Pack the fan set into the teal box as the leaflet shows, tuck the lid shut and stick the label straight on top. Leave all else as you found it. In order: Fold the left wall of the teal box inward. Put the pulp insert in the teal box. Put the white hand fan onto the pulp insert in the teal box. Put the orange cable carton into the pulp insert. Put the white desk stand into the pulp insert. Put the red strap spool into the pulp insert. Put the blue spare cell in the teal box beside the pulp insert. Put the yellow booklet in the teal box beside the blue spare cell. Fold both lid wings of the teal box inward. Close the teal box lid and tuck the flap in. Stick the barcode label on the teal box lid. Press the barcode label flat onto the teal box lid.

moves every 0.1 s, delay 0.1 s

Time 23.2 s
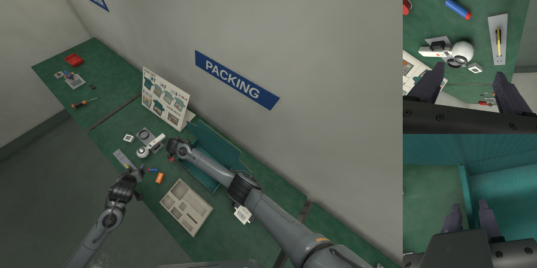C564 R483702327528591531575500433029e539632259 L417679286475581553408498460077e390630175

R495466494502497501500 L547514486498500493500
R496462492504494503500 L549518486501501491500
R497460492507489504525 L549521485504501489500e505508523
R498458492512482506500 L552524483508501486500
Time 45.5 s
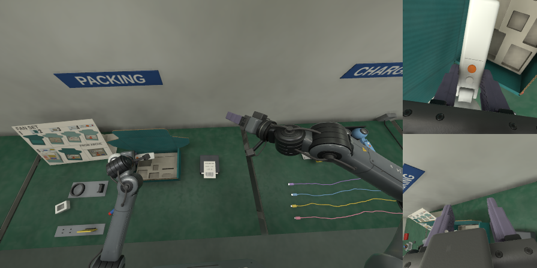C564 R532613325446550568578561517054e638588246 L410678301478589540509543410036e422650195

hold
hold
hold
L506503500501501500500
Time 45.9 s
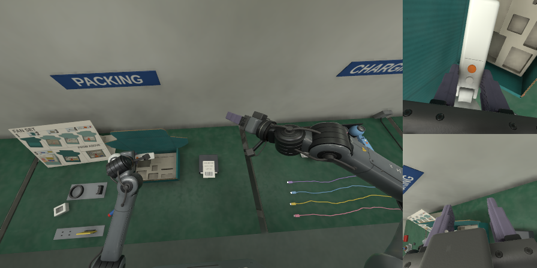C564 R532613325446550568578561517054e638588246 L410678301478589541509543410036e422650195

L514508501501503498500
L527513502498505494500
L536515503493506490500
L532511503486506487500
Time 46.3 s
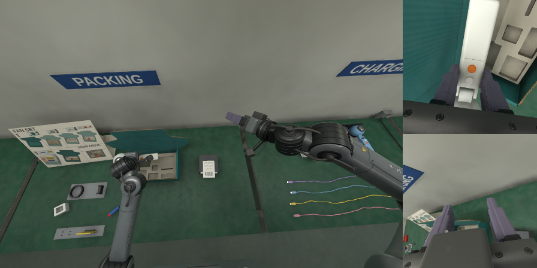C564 R532613325446550568578561516054e637588246 L417681302484590541507542410036e431651195

L524506503480505485500
L516505504478503485500
L511506504479501487500
L506509504486501492500
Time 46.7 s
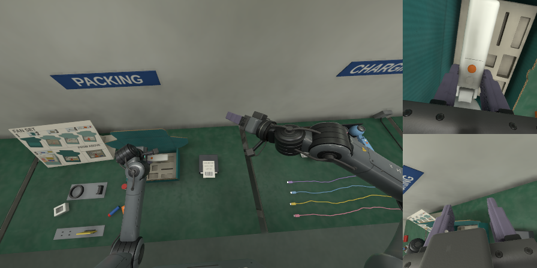C564 R532613325446550568578561516054e638588246 L428686303507599516507515401036e436652210

L501510504493501496500
L500507501497500499500
hold
hold
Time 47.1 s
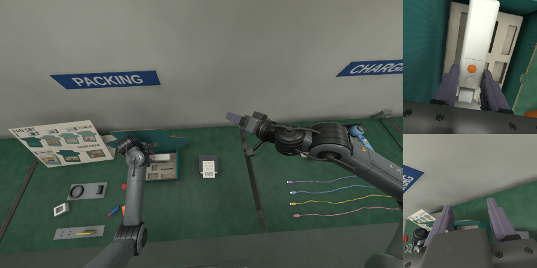C564 R532613325446550568578561516054e637588246 L430690304515599501506500400036e437651219

hold
hold
L499504503
L499509505
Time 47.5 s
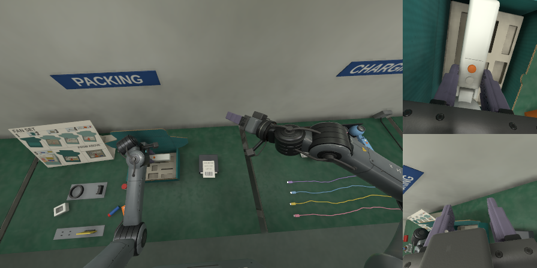C564 R532613325446550568578561516054e638588246 L430690304515599501507500400036e436651219

L499515508
L498520509
L498521506500501500500
L499520503
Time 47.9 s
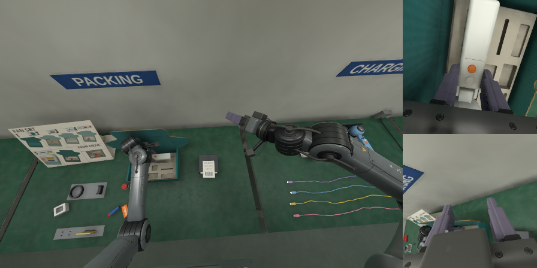C564 R532613325446550568578561516054e637588246 L429698308515599501506500400036e440650222

L500519501
L500518500
L499516500
L500514501
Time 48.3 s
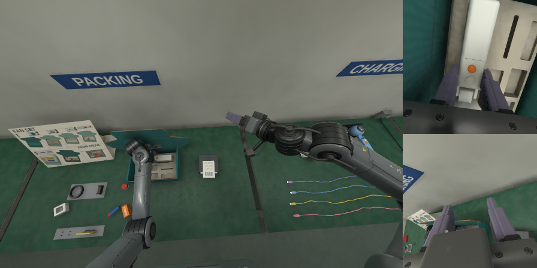C564 R532613325446550568578561516054e637588246 L429706308515599501506500400036e444650223

L500512500
L500510499
L500509500
L500507500
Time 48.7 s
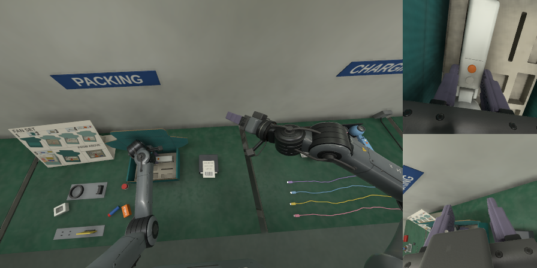C564 R532613325446550568578561516054e637588246 L429712308515599501506500400036e447649224

L499504500
hold
hold
L500502499
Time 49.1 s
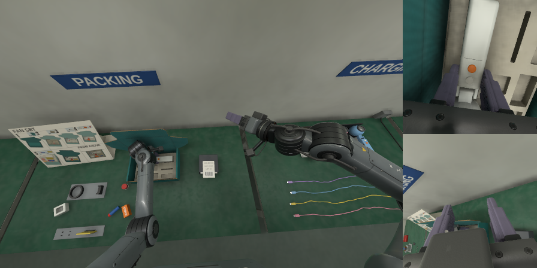C564 R532613325446550568578561517054e638588246 L429713308514599501506500400036e447649224

L500502499500500499510
hold
hold
hold
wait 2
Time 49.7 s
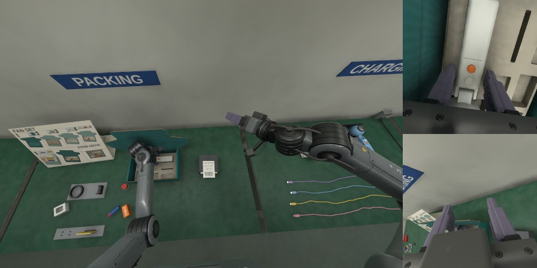C564 R532613325446550568578561516054e638588246 L429713308515599501506500400046e448649224

L500499500
L500495500
L500488500
L500479500
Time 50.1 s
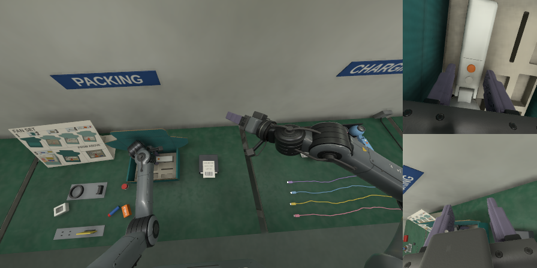C564 R532613325446550568578561517054e637588246 L429712308515599501506500400046e447649224

L499471498
L495466492502504502500
L489467483504508505500
L481476468507514509500
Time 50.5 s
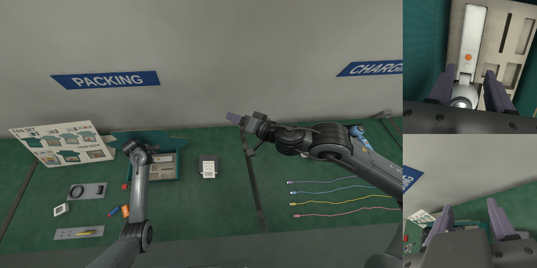C564 R532613325446550568578561517054e638588245 L427698306512599503502503400046e442650220

L474485457509520513500
L470491451509523516500
L468494451508524517539
L468496452506524518500
